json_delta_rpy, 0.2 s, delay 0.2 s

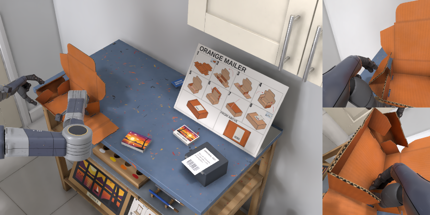R 594 -70 801, 41 -7 -91, 23 97 3, 0, tips 16 38 125, 23 53 126, 6 50 123, -10 43 56, -22 42 51. L 510 133 850, 57 -35 -74, -79 -48 -39, 86, tips 15 4 124, 23 -97 125, 7 -97 125, -9 -40 66, -22 -39 60. Base. Camera -202 -1172 2039, 56 48 -68, 65 -76 0

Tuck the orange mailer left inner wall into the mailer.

{"left": {"position": {"x": 11.8, "y": -1.3, "z": 0.0}, "rotation": {"roll": -0.3, "pitch": 0.3, "yaw": -0.8}}}
